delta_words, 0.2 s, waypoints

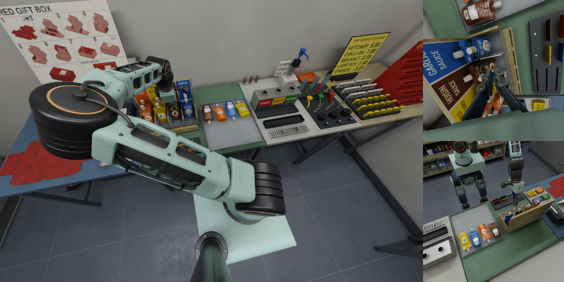R -202 566 544, -6 96 28, 20 29 -94, 5. Base. Camera 758, 0 87 50, 100 0 0

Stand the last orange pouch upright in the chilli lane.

R right 6 up 37 away 17 tipnear 5 tipright 1 open 39 B500500500
